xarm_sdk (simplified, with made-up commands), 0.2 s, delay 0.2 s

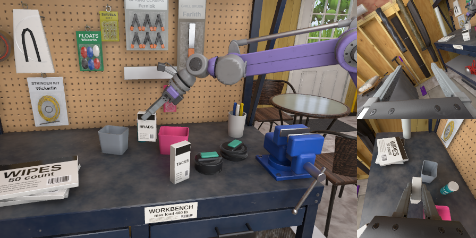R 198 -908 173, 36 -61 -71, -86 -51 0, 25. L 342 77 287, 58 -81 -7, -76 -51 -41, 80. Camera 847 -347 483, -78 -52 -35, -56 83 2
right.set_servo_cartesian([198.2, -908.0, 172.8, -180.0, -45.1, -59.5])
right.set_gripper_position(263)
left.set_servo_cartesian([342.3, 77.2, 287.1, -99.6, -65.7, -135.4])
left.set_gripper_position(850)

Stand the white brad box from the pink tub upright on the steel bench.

right.set_servo_cartesian([260.3, -922.3, 129.5, -180.0, -45.3, -59.5])
right.set_gripper_position(255)
left.set_servo_cartesian([342.4, 77.3, 287.1, -99.6, -65.7, -135.5])
